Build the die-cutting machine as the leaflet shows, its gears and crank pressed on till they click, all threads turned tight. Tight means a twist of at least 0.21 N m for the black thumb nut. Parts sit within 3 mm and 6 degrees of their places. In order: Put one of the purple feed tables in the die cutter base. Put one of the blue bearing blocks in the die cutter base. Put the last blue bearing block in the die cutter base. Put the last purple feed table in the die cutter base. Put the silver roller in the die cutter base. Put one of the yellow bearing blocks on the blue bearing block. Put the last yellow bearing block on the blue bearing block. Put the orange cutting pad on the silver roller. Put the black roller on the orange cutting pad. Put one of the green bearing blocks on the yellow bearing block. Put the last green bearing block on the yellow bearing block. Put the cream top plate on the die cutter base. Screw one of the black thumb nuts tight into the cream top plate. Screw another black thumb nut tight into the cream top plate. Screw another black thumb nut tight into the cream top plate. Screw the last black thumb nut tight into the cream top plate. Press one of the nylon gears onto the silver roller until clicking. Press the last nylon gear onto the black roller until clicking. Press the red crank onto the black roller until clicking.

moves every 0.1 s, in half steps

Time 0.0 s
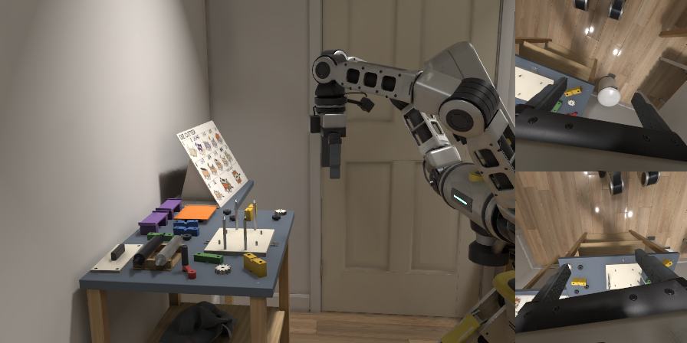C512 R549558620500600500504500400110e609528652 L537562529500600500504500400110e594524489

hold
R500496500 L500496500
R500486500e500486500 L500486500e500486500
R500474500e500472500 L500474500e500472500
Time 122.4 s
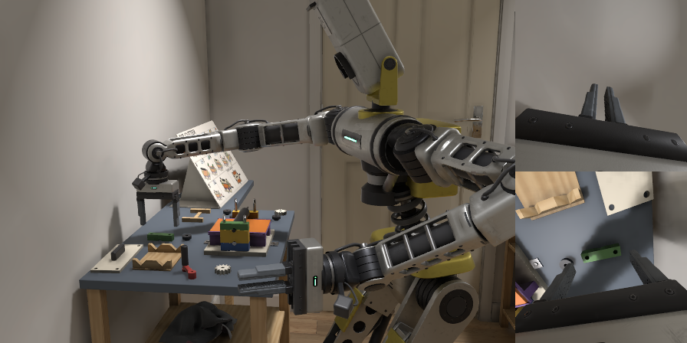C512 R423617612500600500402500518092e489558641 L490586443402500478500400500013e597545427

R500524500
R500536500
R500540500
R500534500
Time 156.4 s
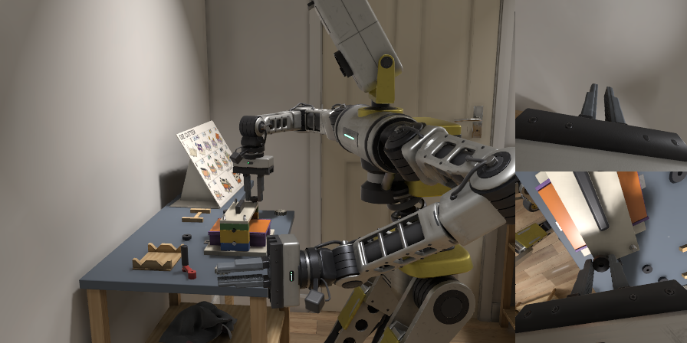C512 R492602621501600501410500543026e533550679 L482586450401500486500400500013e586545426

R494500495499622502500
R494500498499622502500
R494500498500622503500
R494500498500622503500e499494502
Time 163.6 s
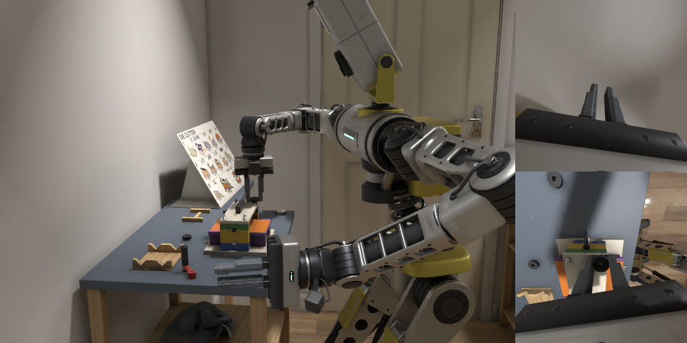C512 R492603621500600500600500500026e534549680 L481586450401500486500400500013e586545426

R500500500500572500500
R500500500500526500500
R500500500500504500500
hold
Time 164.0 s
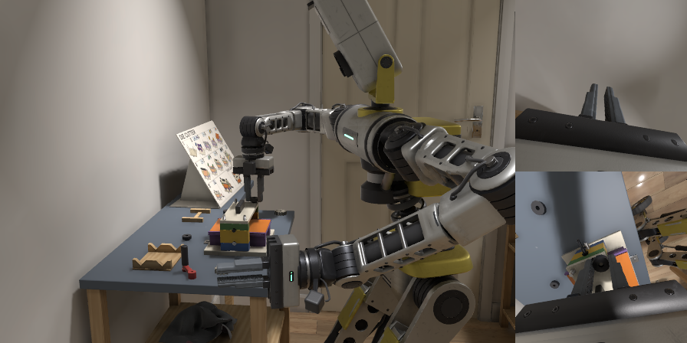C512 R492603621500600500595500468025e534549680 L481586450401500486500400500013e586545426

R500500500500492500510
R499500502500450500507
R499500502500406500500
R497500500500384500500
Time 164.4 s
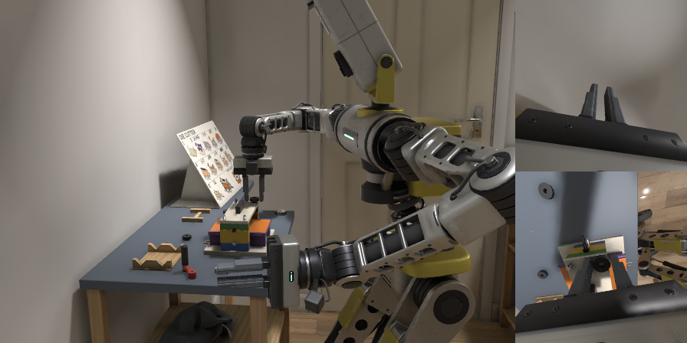C512 R492603621500600500600500503032e534549680 L481586450401500486500400500013e586545426

R497500500500378500500
R498500499500378500500
R498500499500378500500
R498500499500378500500
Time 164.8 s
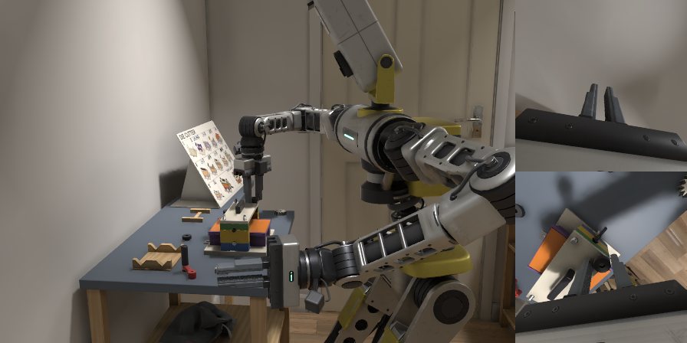C512 R492603621500600500560500580032e533550679 L481586450401500486500400500013e586545426

R498500499500378500500
R498500499499378502500e500496500
R500500497499378502500
R500500497500378500500
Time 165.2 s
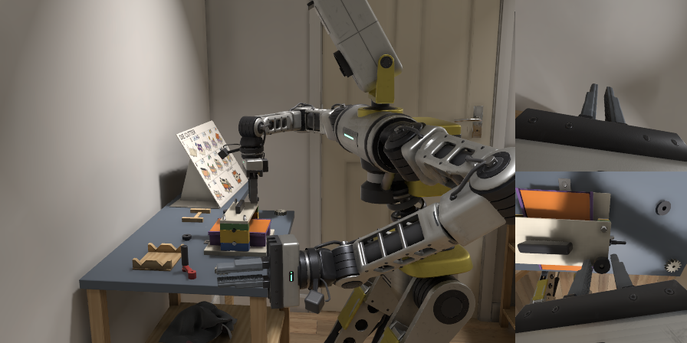C512 R491603620500600500475500597032e533549679 L481586450401500486500400500013e586545426

R500500497500378500500
R501500498500378500500
R503500500500378500500
R503500500500378500500
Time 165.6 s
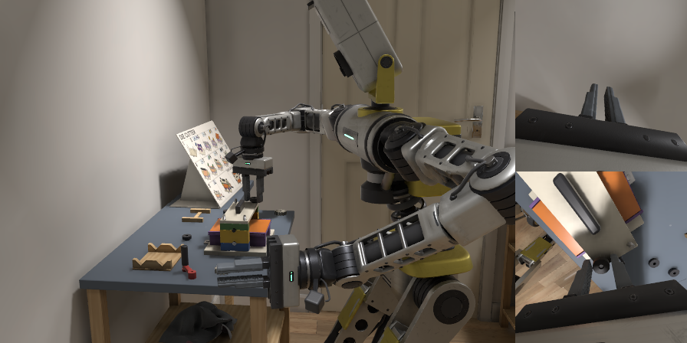C512 R492603620500600500408500540032e533550679 L481586450401500486500400500013e586545426

R501500498500378500500e499494502
R501500498500378500500
R502500501500380500500
R503502503500380500500
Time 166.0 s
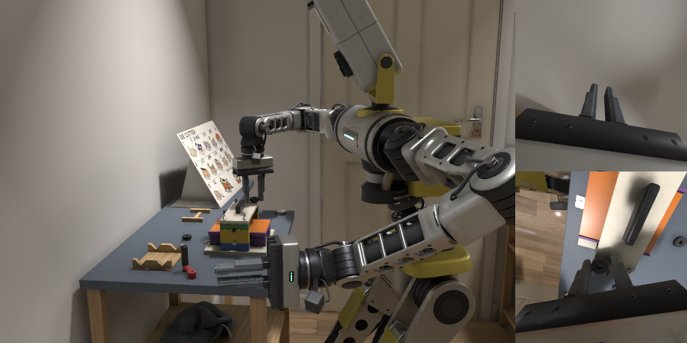C512 R492603620500600500411500454032e533549679 L481586450401500486500400500013e586545426

R502500501500378500500
R502500501500378500500
R502500501500378500500
R502500501500378500500
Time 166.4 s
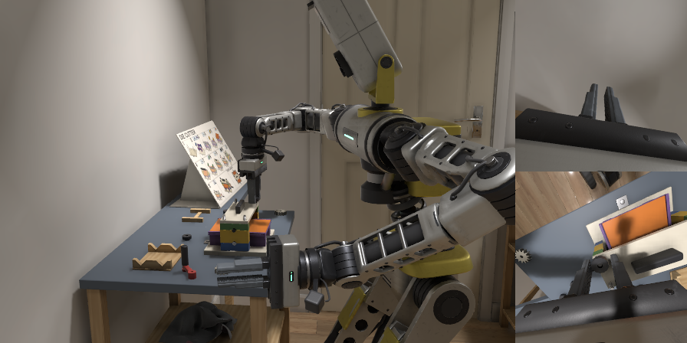C512 R492603620500600500481500402032e533549680 L481586450401500486500400500013e586545426

R502500501500378500500
R500500503500378500500
R499500502500386500500
R499500502500428500500
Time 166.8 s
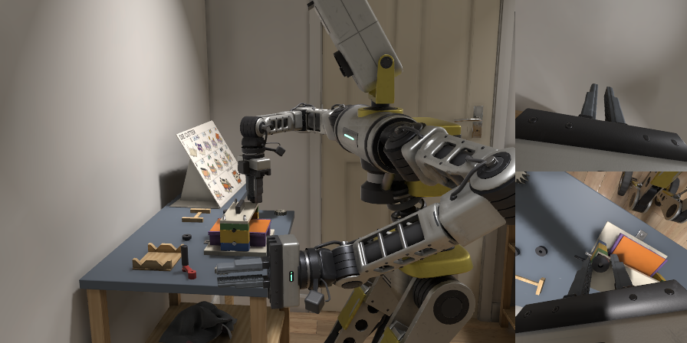C512 R492603620500600500563500423032e534550680 L481586450401500486500400500013e586545426

hold
R500500500500496500500
hold
hold
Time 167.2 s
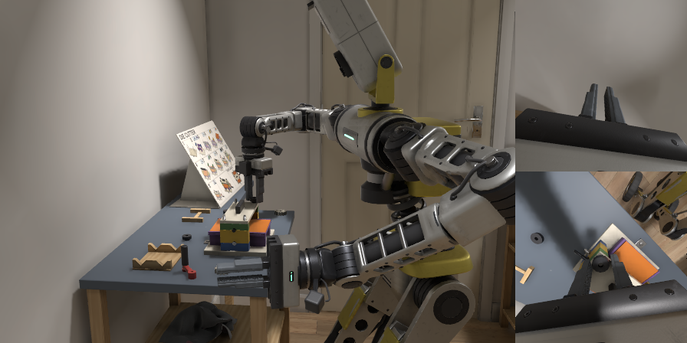C512 R492603621500600500572500431032e534550680 L481586450401500486500400500013e586545426

R500500500500550500467e499492502
R501500498500600500500
R500500497500620500500
R501500496500622500500
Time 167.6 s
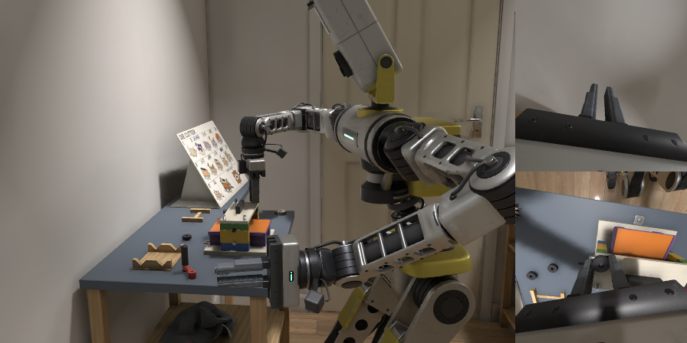C512 R492603621500600500512500401026e534549680 L481586450401500486500400500013e586545426

R501500496500622500500
R499500494500622500500
R499500494500622500500
R498500493500622500500
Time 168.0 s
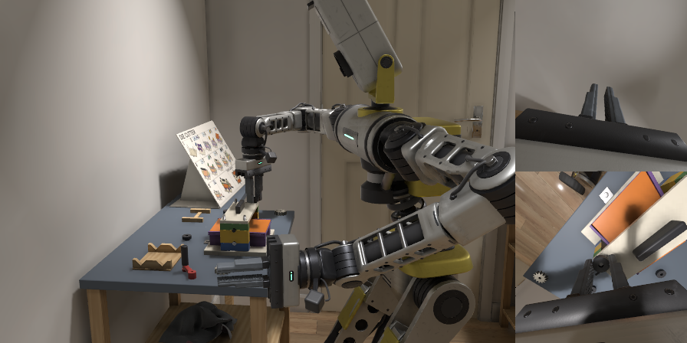C512 R492603621500600500429500429026e533549680 L481586450401500486500400500013e586545426

R498500493500622500500
R498500493500620500500
R497500495498620499500
R495500493497622500500e496496499
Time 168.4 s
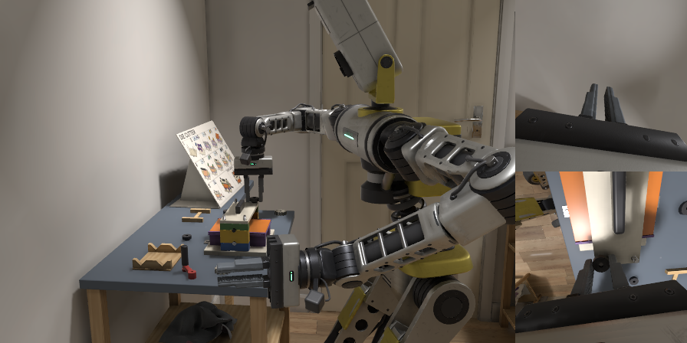C512 R492603621500600500401500511026e533550679 L482586450401500486500400500013e586545426

R495500493499622502500e496494499
R494500495499622502500
R494500495499622502500
R493500496499622502500
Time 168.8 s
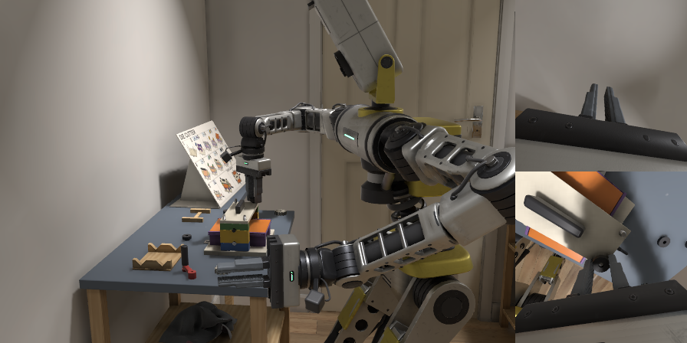C512 R492603621501600500447500585026e533549679 L482586450401500486500400500013e586545426

R494500498499622502500
R494500498500622503500
R493500499500622503500
R494500501500622503500
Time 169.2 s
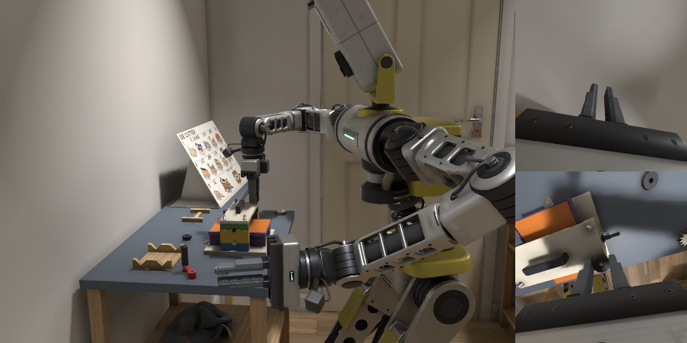C512 R492603621501600500533500594026e533549680 L482586450401500486500400500013e586545426

R494500501502622501500
R496500502502622501500
R497500500502622501500
R497500500502622501500
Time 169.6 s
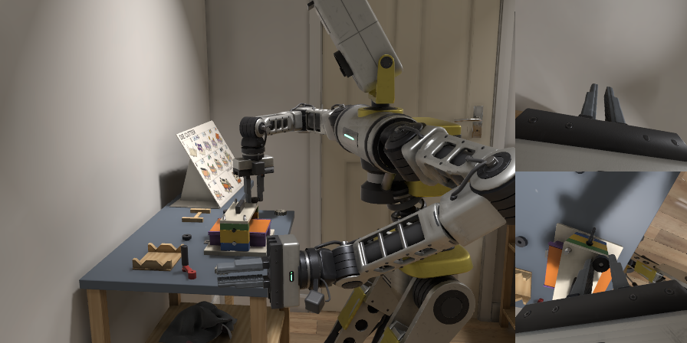C512 R492603621500600500594500533026e534550680 L481586450401500486500400500013e586545426

R499500502502622501500e499494502
R500500500502614501500
R500500500500574500500
R500500500500528500500
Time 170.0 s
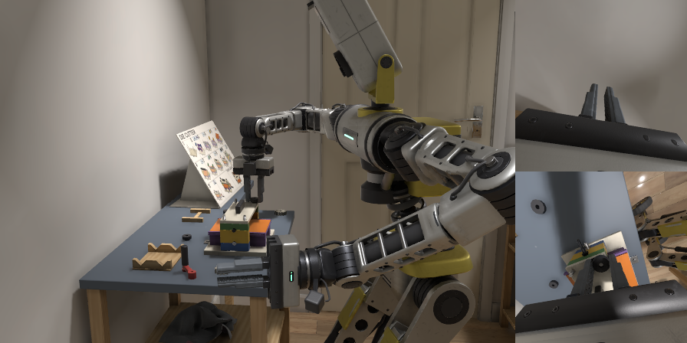C512 R492603621500600500595500468026e534549680 L481586450401500486500400500013e586545426

hold
hold
R499500502500452500510
R499500502500402500507
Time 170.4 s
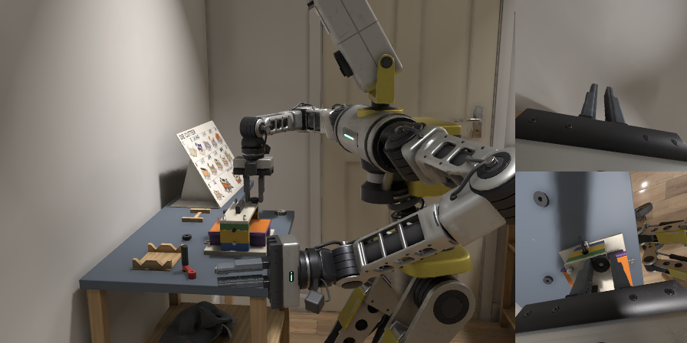C512 R492603621500600500600500491036e534549680 L481586450401500486500400500013e586545426

R497500500500382500500
R497500500500382500500
R497500500500380500500
R498500499500380500500
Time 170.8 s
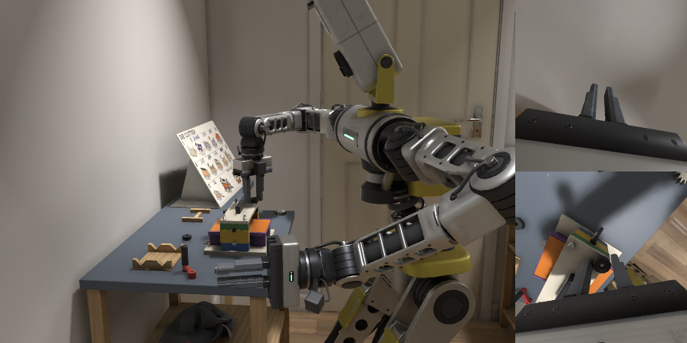C512 R492603621500600500570500571033e533550680 L481586450401500486500400500013e586545426

R498500499500380500500
R498500499500382500500
R500500497500382500500
R500500497500380500500e497496500
